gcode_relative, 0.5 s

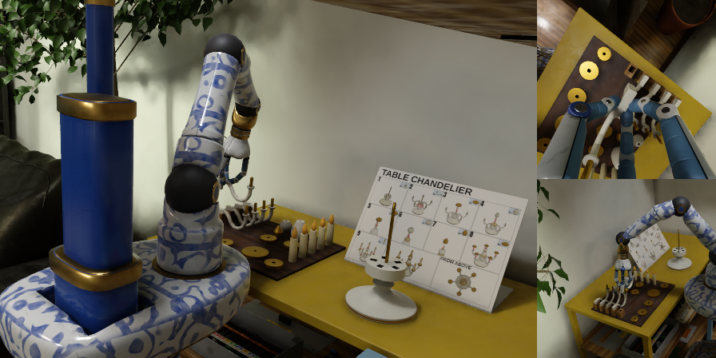R 477 305 179, -2 24 -97, 99 10 0, 9, tips 0 -18 147, 8 6 144, -8 5 144. Base. Camera -631 -772 582, 75 62 -25, 65 -76 7

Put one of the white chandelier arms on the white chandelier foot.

G91 G1 X1.6 Y-117.5 Z9.4 A-1.4 B0.6 C8.9 S0.0
M100 (thumb) 0.0 -1.0 0.0
M100 (index) 1.2 1.0 0.1
M100 (middle) -1.1 1.9 0.3
